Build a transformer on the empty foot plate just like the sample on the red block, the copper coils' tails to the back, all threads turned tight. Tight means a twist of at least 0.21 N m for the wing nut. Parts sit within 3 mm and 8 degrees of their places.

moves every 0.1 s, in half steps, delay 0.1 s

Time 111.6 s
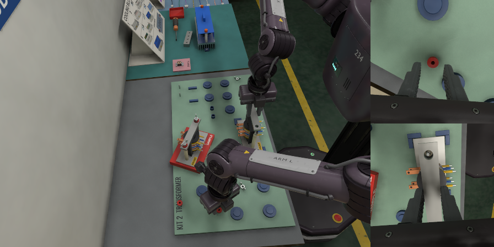C552 R545686398500600500600500505024e556590467 L510711325500600500584500554033e572611296

R502498499500498500500
hold
hold
hold
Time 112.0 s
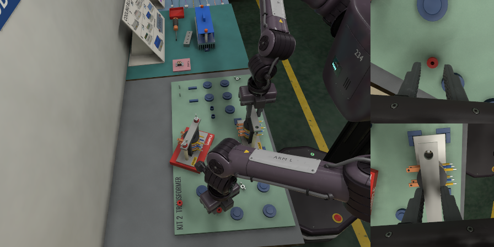C552 R545686398500600500600500506024e556590467 L510711325500600500584500554033e572611296

R502498504
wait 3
R504498503
hold
hold
R502508504 L502512504
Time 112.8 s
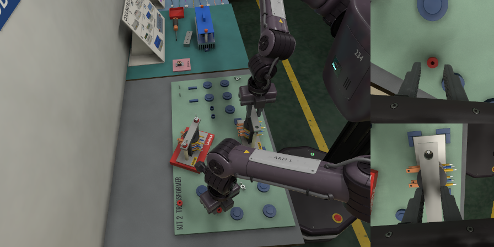C552 R545686398500600500600500506024e556590467 L510711325500600500584500554033e572611296

R502518504 L502524504
R502522504 L502526504
R501520502 L503518501
R503520501 L503508501e497516499
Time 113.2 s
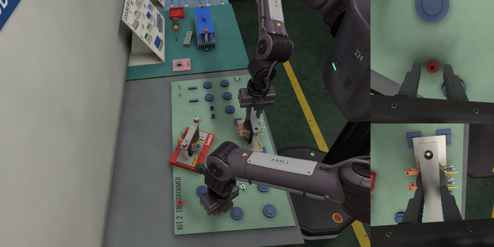C552 R545690398500600500600500506024e555593466 L510716325500600500584500554033e571614297

R503520501 Le496510502
R503516501
R502512504 L504498503
hold
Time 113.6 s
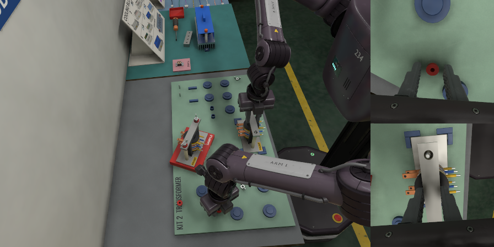C552 R545695398500600500600500506024e554595466 L510717325500600500584500554033e571615296

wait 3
R501498502
hold
hold
R503500501
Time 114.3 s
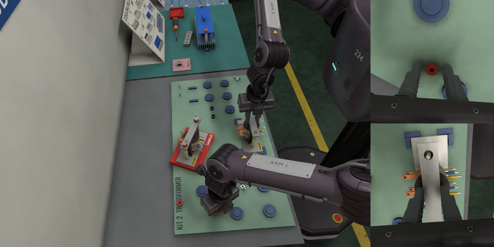C552 R545695398500600500600500506024e554595466 L510717325500600500584500554033e571615296

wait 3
R503498501
hold
hold
R503500501
hold
hold
R501502502500500500512 L501498502500498500477
hold
hold
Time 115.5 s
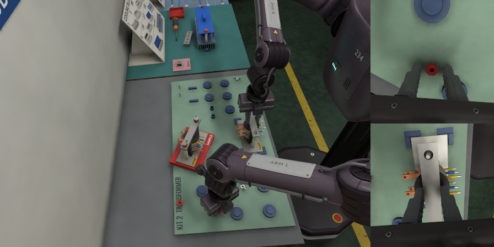C552 R545695398500600500600500506024e554595466 L510717325500600500584500555031e571615296

hold
hold
hold
R504490503500498500492 L503488501
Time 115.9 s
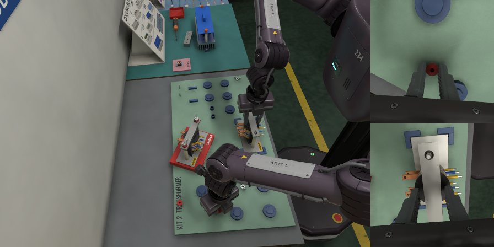C552 R545696398500600500600500506036e554595465 L510717325500600500584500555018e571615296

R504476503500494500500 L503472501500498500500
R501464517498486501500 L508452512500488500500
R501458539500478500500e522470536 L516432525500476500500
R502464561500472500500e527470552 L529426542500468500500
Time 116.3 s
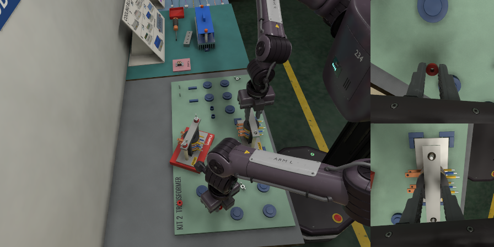C552 R545689402500600500599500516028e557591470 L512707327500600500578500562018e574611295

R503482576500468500500e527482562 L537434560500464500500
R500500584500466500500 L544446570500464500500e500468513
R498510585500464500500 L546454574499464498500e496464520
R500514584500464500500 L549460576499462498500e493464523
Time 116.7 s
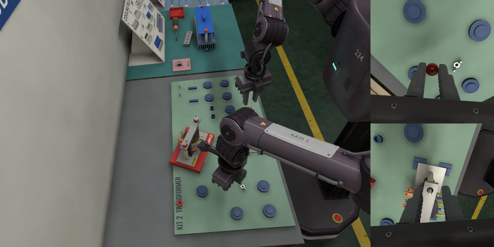C552 R544688419500600500591500541028e563588486 L520694342500600500558500581018e575604296

R502518583500466500500 L551466580502462499500e492466526
R502522583500466500500 L551470580502464499500e490464531
R501524581502466499500 L551474580500464500500e487468537
R500526580503466501500e526536561 L552476582500464500500e485466543
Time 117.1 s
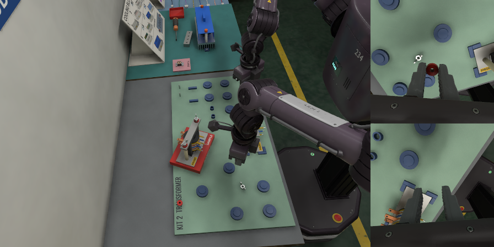C552 R544693438500600500577500563028e570591500 L531688360500600500533500594018e573596302

R500526580501466502500e529548566 L554480581502462499500e484472545
R500528580500464500500e534550563 L552482582502462499500
R502530579500464500500e536548554 L552484577500464500500
R502532579500466500500e540536547 L543486564500470500500e486480546
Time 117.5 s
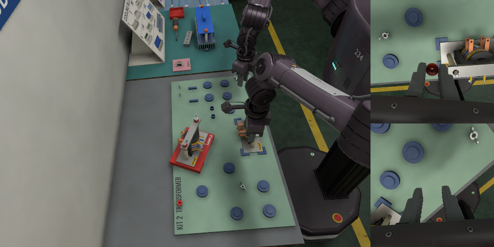C552 R544699455500600499558500582028e578602515 L542684378499600500506500600018e569592312

R501530577501466502500e542538542 L532492545502478499500e494478538
R499530573501466502500e540548539 L518496525502488499500
R500530571502466499500e538544533 L509498509
R500526557502472499500e532534525
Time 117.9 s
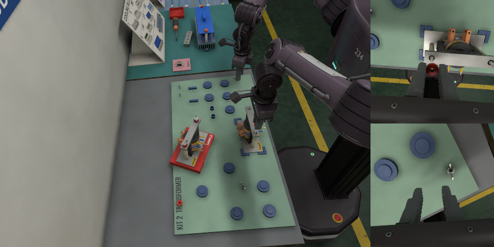C552 R543706472501600500535500594028e588611524 L546683385500600500495500600018e568589317

R501516535501482502500e519526513
R502508519501490502500
R501502511
R502500504500498500500 L503498496500498500500
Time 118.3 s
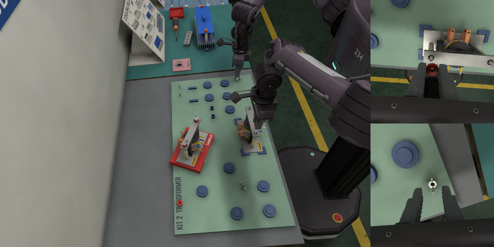C552 R543709478500600500526500597028e592615527 L546683385500600500495500600018e568589317

hold
L502498499500500500500
hold
hold
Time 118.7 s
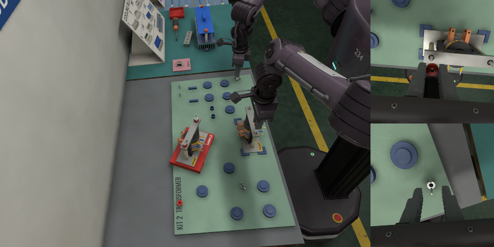C552 R543709479500600500525500597028e592615527 L546683385500600500495500600018e568589317

hold
hold
L501500497
R502498495 L502500495
L502500495
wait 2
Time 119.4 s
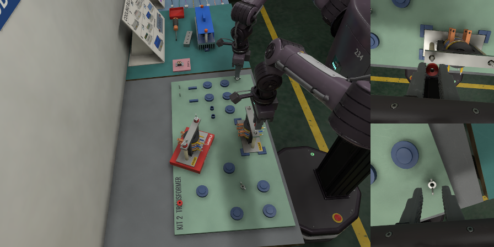C552 R543709478500600500525500597028e592615527 L546683384500600500495500600018e569589317

hold
L504512498
L504524498
L502526499
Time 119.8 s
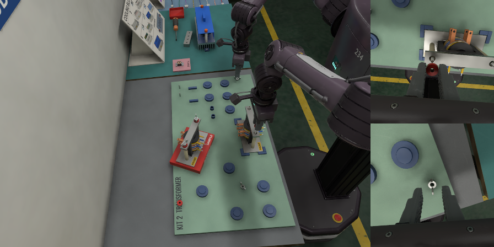C552 R543709478500600500525500597028e592615527 L546685384500600500495500600018e568590317

L502522499
L504516498
L503512496
L503514496
